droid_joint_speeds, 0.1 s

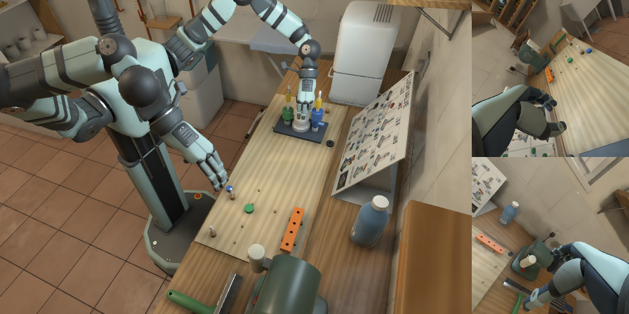R joints 153 28 54 89 67 -23 -31, 538 -188 418, 0 0 -100, 100 0 0, 81, tips 13 -10 103, 18 89 104, 3 90 105, -11 90 102. L joints 140 25 -20 91 -42 -38 -66, 511 307 192, 0 0 -100, -45 89 0, 30, tips 13 -18 104, 20 -61 105, 6 -61 105, -9 -33 55. Torso joints 827. Base. Camera 852 -433 883, -45 49 -75, 80 59 -9

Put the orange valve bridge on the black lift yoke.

[0.00, -0.01, 0.00, -0.01, 0.00, 0.00, 0.00, 0.00, 0.000, 0.000, 0.000, 0.000, 0.000, 0.000, 0.000, 0.000, 0.000, 0.000, 0.000, 0.000, 0.01, -0.24, 0.19, 0.26, 0.35, 0.59, 0.48, 0.62, 0.000, 0.000, 0.000, 0.000, 0.000, 0.000, 0.000, 0.000, 0.000, 0.000, 0.000, 0.000, 0.000, 0.000, 0.000, 0.00]
